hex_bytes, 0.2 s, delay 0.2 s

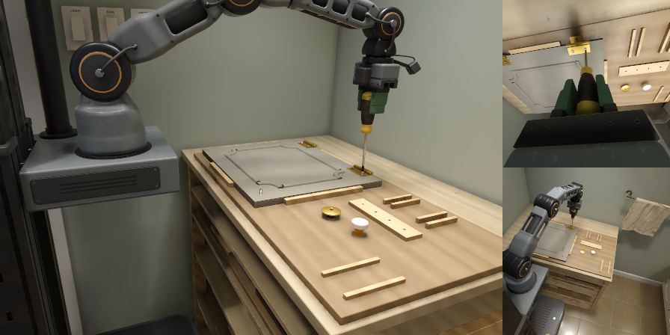R 294 154 887, -2 100 0, 41 0 -91, 32. Base. Camera 362, 0 33 94, 100 -1 0

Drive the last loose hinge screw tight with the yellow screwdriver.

8068137FF8067F6267FCA800800800
